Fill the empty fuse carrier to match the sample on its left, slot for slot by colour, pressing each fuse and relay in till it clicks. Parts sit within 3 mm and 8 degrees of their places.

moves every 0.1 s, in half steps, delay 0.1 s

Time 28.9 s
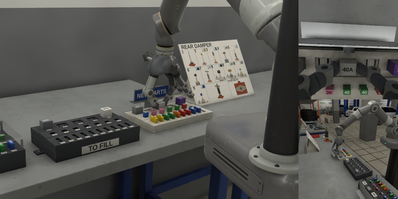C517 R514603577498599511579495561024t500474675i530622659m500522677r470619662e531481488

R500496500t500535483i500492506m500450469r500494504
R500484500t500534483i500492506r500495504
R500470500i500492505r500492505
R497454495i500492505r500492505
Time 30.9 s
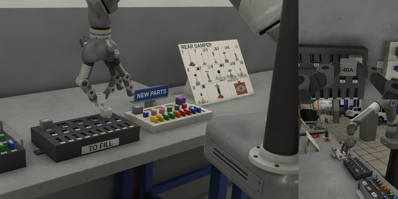C517 R462585533498599512579494561023t500476674i530595676m500521677r470595676e516470455

R448510456
R466518470
R479528483
R490530492
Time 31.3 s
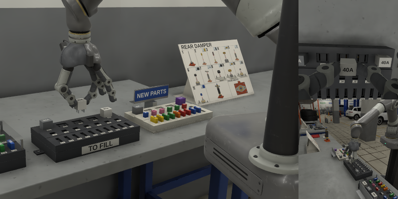C517 R451588523498599512579494561023t500476674i530595676m500521677r470595676e511473450

R497524497
R502516498
hold
hold
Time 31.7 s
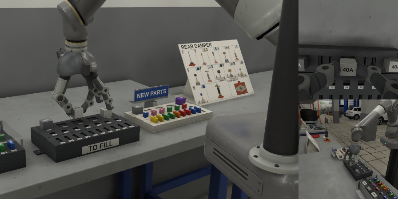C517 R449593521498599511579495561023t500476674i530595676m500521677r470595676e509475451

hold
hold
R502502502
R502506502
R500510500
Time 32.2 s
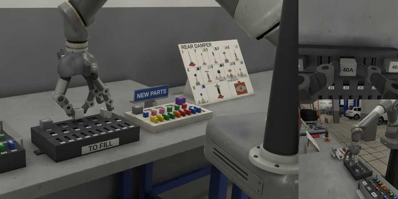C517 R449594521498599511579495561023t500476674i530595676m500521677r470595676e509475451

R500512500
R500510500
R500508500
R502508500
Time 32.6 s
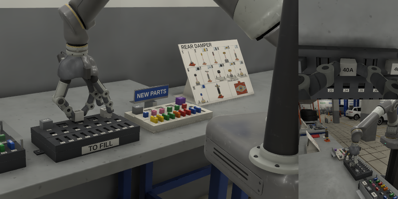C517 R449596522498599512579495561023t500476674i530595676m500522677r470595676e508476451

hold
hold
R500524500
R500538500
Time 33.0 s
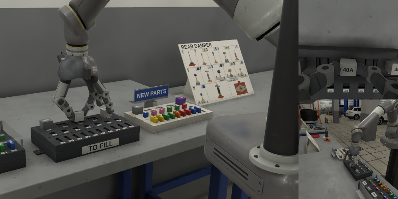C517 R449596522497599512579495561023t500476674i530595676m500522677r470595676e508476451

R502536498
R502530498
R502514502
R502496500
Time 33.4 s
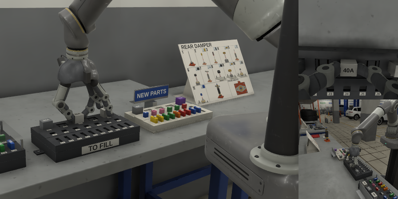C517 R449598521497599512579495561023t500476674i530595676m500522677r470595676e507477452

R502494500
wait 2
Rt500526489m500460479
R502498500t500509497m500485495
R500496500t500499500m500501500
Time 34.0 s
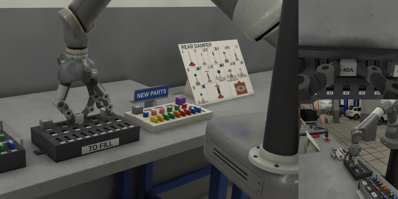C517 R449598521498599511579495561023t500476674i530595676m500522677r470595676e507477452

R500492500t500498500m500502500
R500484500t500497500m500503500
R502476500
R502472500m500502500
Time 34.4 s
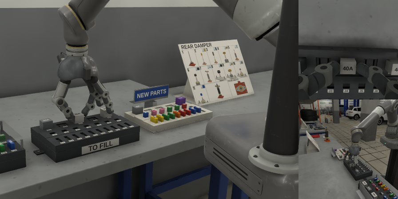C517 R449595522498599512579495561029t500472675i530595676m500525678r470595676e508476451

R502470500500502500500t500499500i500511494m500503500r500511494
R507474506498508500500t500498500i500517491m500503500r500517491
R517480514497516497500t500497501i500517490m500503500r500519489
R534486532497526497500i500516489r500516489
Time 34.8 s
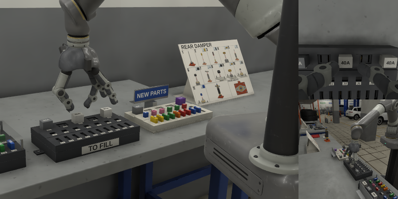C517 R451589522499599511582495557034t500471675i530607670m500528678r470607670e510473450

R550490544495534497500i500514489r500512491
R564494555493536496500i500511491r500510492
R574498564495536497500r500507494
R577500568494536499500i500503497
